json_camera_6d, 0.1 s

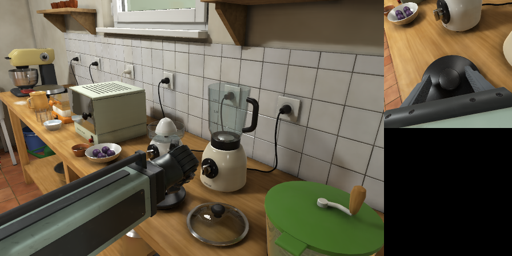R -95 193 866, -27 43 86, 93 -12 36, 79. Camera 1396, 2 -93 -36
{"arm": {"position": [-0.095, 0.193, 0.866], "rotation": [-0.256, -0.895, 0.366, 0.927, -0.120, 0.356], "gripper": 0.079}}

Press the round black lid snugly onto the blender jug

{"arm": {"position": [-0.095, 0.193, 0.865], "rotation": [-0.259, -0.895, 0.363, 0.923, -0.119, 0.365], "gripper": 0.072}}
